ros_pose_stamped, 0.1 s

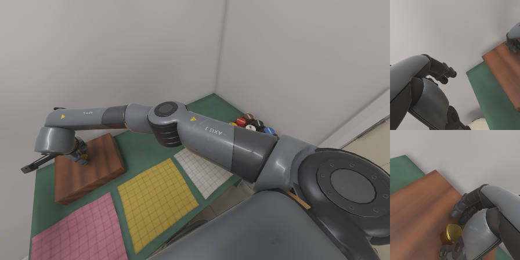R 578 277 886, -1 0 -100, 94 34 0, 47, tips 17 16 124, 27 80 125, 6 79 124, -13 41 66. L 420 438 1059, 0 -1 -100, -96 -26 0, 96, tips 17 13 122, 29 -106 123, 6 -107 125, -18 -107 121. Base. Head -26 49. Camera 121 -34 1379, 59 -29 -75, -44 -90 0
right_pose: {position: {x: 0.5785, y: 0.2768, z: 0.8861}, orientation: {x: -0.575, y: -0.818, z: 0.002, w: 0.002}}
right_gripper: {position: 0.0472}
right_thumb: {thumb_x: 0.0169, thumb_y: 0.0160, thumb_z: 0.1236}
right_index: {index_x: 0.0266, index_y: 0.0803, index_z: 0.1248}
right_middle: {middle_x: 0.0056, middle_y: 0.0791, middle_z: 0.1245}
right_ring: {ring_x: -0.0132, ring_y: 0.0406, ring_z: 0.0659}
left_pose: {position: {x: 0.4197, y: 0.4379, z: 1.0590}, orientation: {x: 0.795, y: -0.607, z: 0.001, w: 0.003}}
left_gripper: {position: 0.0960}
left_thumb: {thumb_x: 0.0168, thumb_y: 0.0126, thumb_z: 0.1220}
left_index: {index_x: 0.0291, index_y: -0.1060, index_z: 0.1235}
left_middle: {middle_x: 0.0056, middle_y: -0.1069, middle_z: 0.1246}
left_ring: {ring_x: -0.0180, ring_y: -0.1070, ring_z: 0.1210}
base: {forward: 0.0000, left: 0.0000, turn_left: 0.000}
head: {pan: -0.451, tilt: 0.851}

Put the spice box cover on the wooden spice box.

right_pose: {position: {x: 0.5788, y: 0.2768, z: 0.8802}, orientation: {x: -0.575, y: -0.818, z: 0.001, w: 0.002}}
right_gripper: {position: 0.0521}
right_thumb: {thumb_x: 0.0169, thumb_y: 0.0130, thumb_z: 0.1235}
right_index: {index_x: 0.0268, index_y: 0.0810, index_z: 0.1248}
right_middle: {middle_x: 0.0056, middle_y: 0.0807, middle_z: 0.1246}
right_ring: {ring_x: -0.0132, ring_y: 0.0402, ring_z: 0.0661}
left_pose: {position: {x: 0.4197, y: 0.4377, z: 1.0591}, orientation: {x: 0.795, y: -0.607, z: 0.001, w: 0.003}}
